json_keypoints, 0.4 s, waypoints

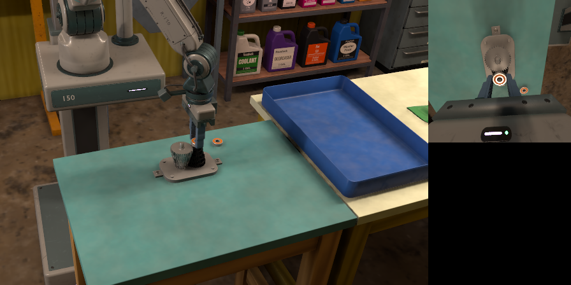R 470 216 892, 0 1 -100, -100 -4 0, 29. Base. Camera 1511 -169 1676, -75 31 -58, 34 94 7
{"arm": {"points": [469.6, 215.6, 1012.3, 494.3, 217.4, 892.3, 445.3, 215.5, 892.2]}, "base": [0.0, 0.0, 0.000]}

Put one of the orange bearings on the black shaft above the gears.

{"arm": {"points": [470.3, 216.1, 996.2, 489.5, 217.3, 876.2, 450.2, 215.7, 876.3]}, "base": [-0.2, 0.0, 0.000]}
